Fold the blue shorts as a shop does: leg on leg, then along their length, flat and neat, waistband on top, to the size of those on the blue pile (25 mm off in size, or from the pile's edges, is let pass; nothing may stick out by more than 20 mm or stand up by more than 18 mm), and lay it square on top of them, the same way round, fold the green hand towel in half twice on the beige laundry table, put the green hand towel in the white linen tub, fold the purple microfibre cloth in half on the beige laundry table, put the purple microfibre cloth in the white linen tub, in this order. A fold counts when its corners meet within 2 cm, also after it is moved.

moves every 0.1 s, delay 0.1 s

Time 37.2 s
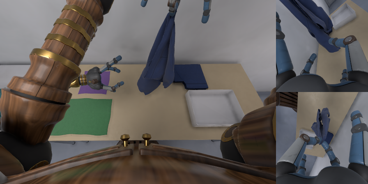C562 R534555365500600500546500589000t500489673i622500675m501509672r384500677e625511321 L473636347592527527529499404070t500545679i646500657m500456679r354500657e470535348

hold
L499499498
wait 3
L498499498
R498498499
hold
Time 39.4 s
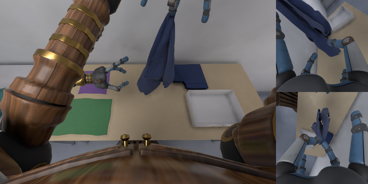C562 R534555365500600500546500589000t500489673i622500675m501509672r384500677e625511321 L482636347593528522523500403059t500539679i646500657m500461679r354500657e476534346

L524500502499505503500t500495498i498500502m500508497r502500502
L525501502499505503500t500488495i496500503m500517493r504500503
L525501502500505503500t500499500i500500499m500502500r499500499
L526501502500505502500t500506503i505500496m500492504r495500496
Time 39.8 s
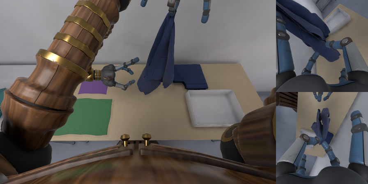C562 R534555365500600500546500589000t500489673i622500675m501509672r384500677e625511321 L493637348594532514515500401034t500528675i640500662m500475673r359500662e485529341

L526501502500503502500i507500494r495500496e524497486
L525502501500502501500i503500497r497500497e528503485
L524502500i503500497e523503487
L523502500e517501489
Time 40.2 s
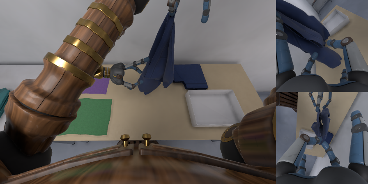C562 R534555365500600500546500589000t500489673i622500675m501509672r384500677e624511321 L505638349594534509509500400053t500537679i644500660m500464679r355500658e496528334

L520502500e519504489
L516502500e522509488
L513502499e517507490
L510502499
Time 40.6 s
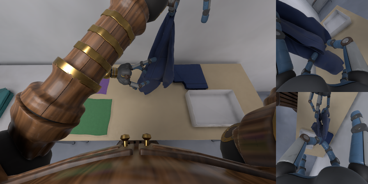C562 R534555365500600500546500589000t500489673i622500675m501509672r384500677e624511321 L514639350594534509509500400053t500537679i646500658m500464679r354500658e504529329

L505500499
hold
hold
hold
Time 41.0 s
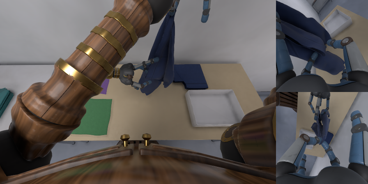C562 R534555365500600500546500589000t500489673i622500675m501509672r384500677e624510321 L516639350594534509510500400053t500537679i646500657m500464679r354500658e507529327

hold
hold
hold
hold
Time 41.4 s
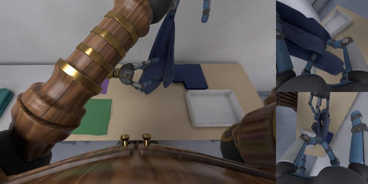C562 R534555365500600500546500589000t500489673i622500675m501509672r384500677e624510321 L516639350594534509510500400053t500537679i646500657m500464679r354500658e507529327

hold
hold
hold
hold
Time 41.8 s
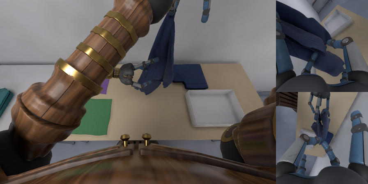C562 R534555365500600500546500589000t500489673i622500675m501509672r384500677e624511321 L516639350594534509510500400053t500537679i646500657m500464679r354500658e507529327

hold
hold
hold
hold
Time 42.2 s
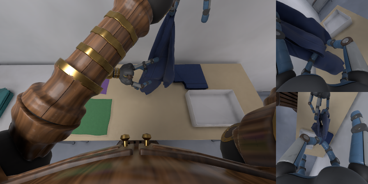C562 R534555365500600500546500589000t500489673i622500675m501509672r384500677e624511321 L516639350594534509510500400053t500537679i646500657m500464679r354500658e507529327

hold
hold
hold
hold
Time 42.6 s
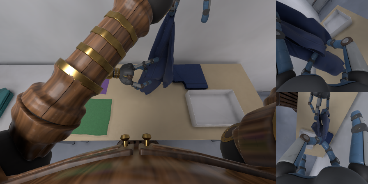C562 R534555365500600500546500589000t500489673i622500675m501509672r384500677e624510321 L516639350594534509510500400053t500537679i646500657m500464679r354500658e507529327

hold
hold
hold
hold
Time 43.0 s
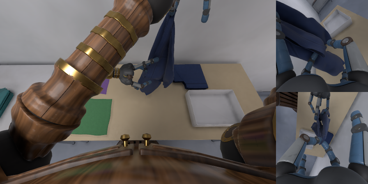C562 R534555365500600500546500589000t500489673i622500675m501509672r384500677e624510321 L516639350594534509510500400053t500537679i646500657m500464679r354500658e507529327

hold
hold
hold
hold
